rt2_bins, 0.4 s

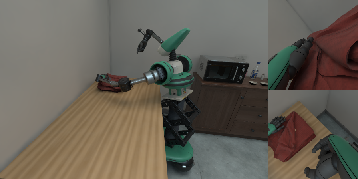R 462 36 1166, -22 64 -73, 76 -36 -54, 27, tips 15 18 124, 15 76 125, 6 43 74, -10 40 66, -21 39 59. L 701 304 823, 31 -36 -88, -60 65 -47, 30, tips 55 -104 74, 26 -144 96, 4 -153 102, -18 -145 97, -40 -123 85. Base. Camera -498 1199 1434, 59 -69 -42, -75 -66 4

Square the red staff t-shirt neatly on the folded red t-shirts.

0 128 128 128 128 128 128 183 128 128 128 128 128 128 128 128 128 128 128 128 128 128 128 130 125 118 128 128 128 177 128 128 128 128 128 128 128 128 128 128 128 128 128 128 128 128 128 128
